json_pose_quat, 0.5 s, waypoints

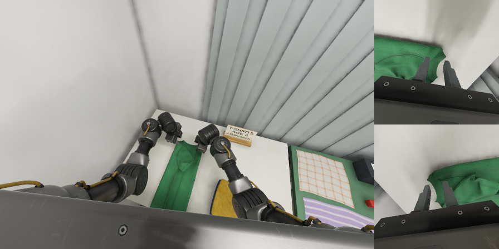R 520 -27 69, 20 12 -97, -96 22 -17, 28. L 551 106 68, 12 -20 -97, 96 -22 16, 32. Base. Head 6 54. Camera 125 8 821, 58 6 -81, 10 -99 0
{"right": {"position": [0.520, -0.027, 0.069], "rotation": [0.116, -0.625, 0.772, -0.014], "gripper": 0.028}, "left": {"position": [0.551, 0.106, 0.068], "rotation": [0.116, 0.781, 0.613, -0.015], "gripper": 0.032}, "base": [0.000, 0.000, 0.000], "head": [0.104, 0.942]}

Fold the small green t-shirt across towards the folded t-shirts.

{"right": {"position": [0.515, -0.027, 0.056], "rotation": [0.088, -0.624, 0.776, 0.017], "gripper": 0.034}, "left": {"position": [0.547, 0.106, 0.055], "rotation": [0.079, 0.779, 0.621, -0.037], "gripper": 0.035}, "base": [0.000, 0.000, -0.001]}
